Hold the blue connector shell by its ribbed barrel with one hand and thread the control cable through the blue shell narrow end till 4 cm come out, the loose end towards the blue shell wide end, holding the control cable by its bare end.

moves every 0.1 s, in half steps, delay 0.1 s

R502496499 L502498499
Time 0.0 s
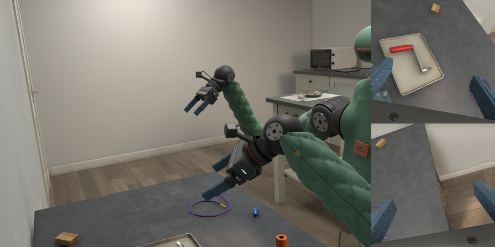C513 R499574620428563470466506594110e592637693 L509585455427559535528479594110e618615352

R502494499 L502494499
R502486499e499486502 L502486499e497492503
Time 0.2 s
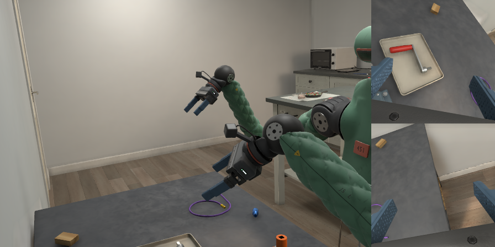C513 R499573620428563470466506594110e592637693 L509585455427559535528479594110e618615352

R504474499e500476500 L502474499e497480503
R504462499e500464500 L504464499e497470503
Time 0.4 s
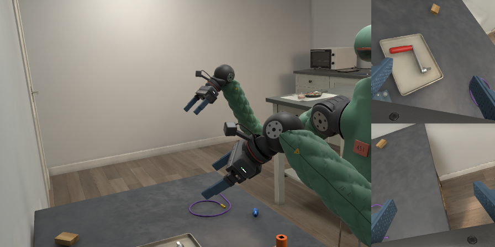C513 R499571620428563470466506594110e592634693 L509582455427559535528479594110e618612352

R504454499e498454501 L504456499e497462503
R502446499e495446505 L502446499e493456502
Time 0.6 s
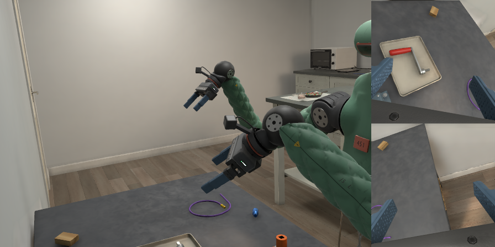C513 R499567620428563470466506594110e592630693 L509578455427559535528479594110e618608352

R502446499e495446505 L502446499e493456504
R502452499e498452501 L502454499e495460503
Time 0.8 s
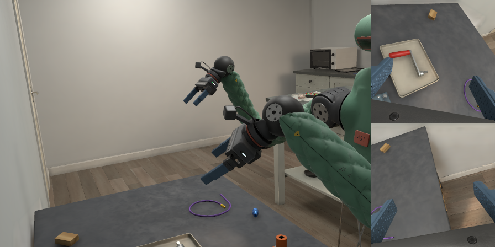C513 R499561620428563470466506594110e592624693 L509572455427559535528479594110e617603352

R502452499e498454501 L502454499e495460503
R504454499e499454502 L502454499e497460503
